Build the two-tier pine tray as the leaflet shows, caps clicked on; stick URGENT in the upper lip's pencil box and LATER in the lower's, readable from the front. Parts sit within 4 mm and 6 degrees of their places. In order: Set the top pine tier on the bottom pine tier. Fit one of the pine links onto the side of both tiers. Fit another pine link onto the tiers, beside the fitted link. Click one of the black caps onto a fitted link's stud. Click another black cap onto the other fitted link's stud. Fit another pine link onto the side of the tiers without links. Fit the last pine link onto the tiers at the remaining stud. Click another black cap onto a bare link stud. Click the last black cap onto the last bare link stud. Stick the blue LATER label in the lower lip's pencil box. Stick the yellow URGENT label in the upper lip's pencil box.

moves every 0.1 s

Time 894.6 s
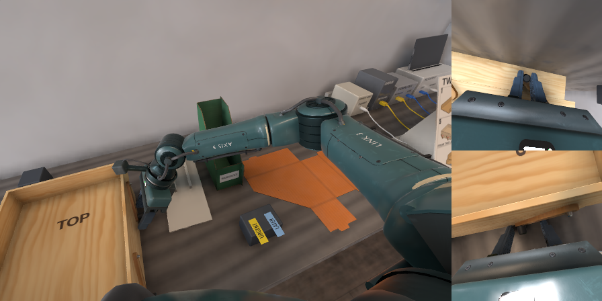C542 R450622320452585480461500592055e549557331 L387620292570565530460501592015e380575208 E477542

L498500498
R502500501 L496499498
hold
hold
hold
L500500500500500500509
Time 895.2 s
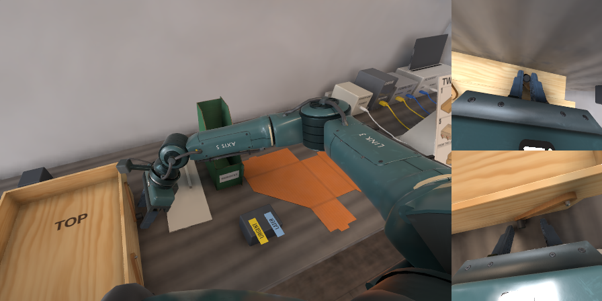C542 R451622320451585479461500592055e551558331 L386620291570565530460501592015e380575208 E477542

hold
L500500500500500499513
hold
hold
hold
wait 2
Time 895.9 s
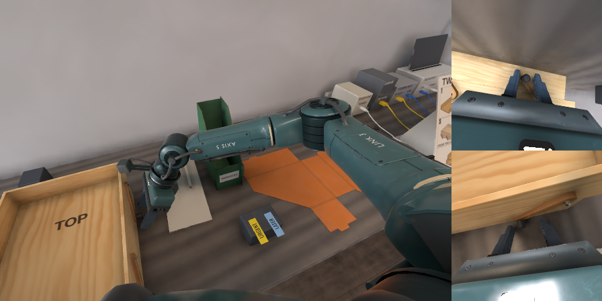C542 R451622320451585479461500592055e551558331 L386620291570564530460501592028e380575208 E477542

R506494502 L497499498
R513487505 L493498497
R522477506e523484503 L492497497
R528471501e531481502 L491495496
R527477479e529485500 L484488493
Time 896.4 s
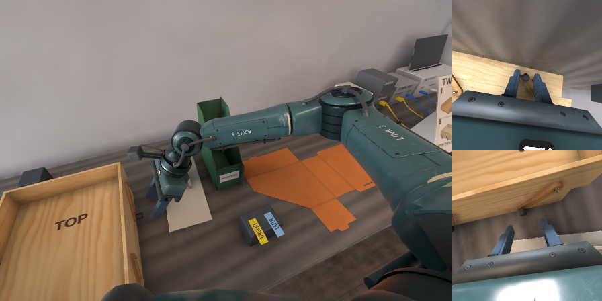C542 R458614322451585480462500592055e560552332 L383619290570564530460501592028e380574208 E477542

R522488459e519491499 L479480491
R513496468e511493500 L486466493
Re503499500 L498453499
L510447505
R500500500 L518446508e494481497
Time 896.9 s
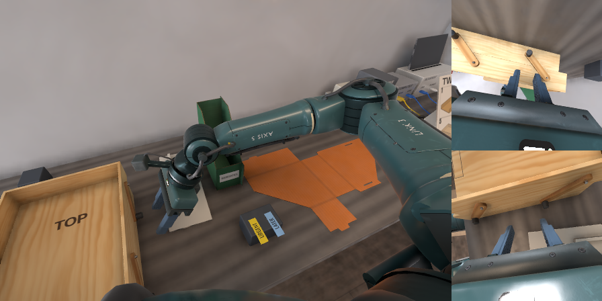C542 R466609310451585480461500592055e566549332 L379598288570565530459501591028e377567206 E477542

L520449508e495484500
L517457506
L510474504
hold
L501500500
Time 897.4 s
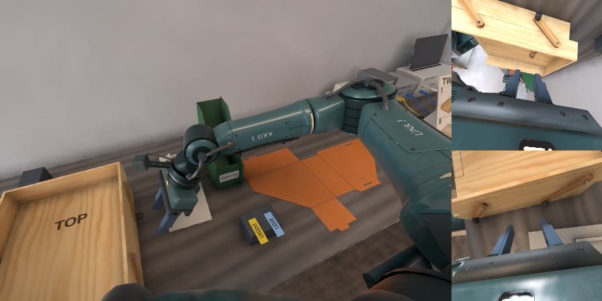C542 R466609310451585479461500592055e566549332 L386580291570565530460501591028e375561207 E477542

hold
L500500500
B499500500
B495497503
B487491507
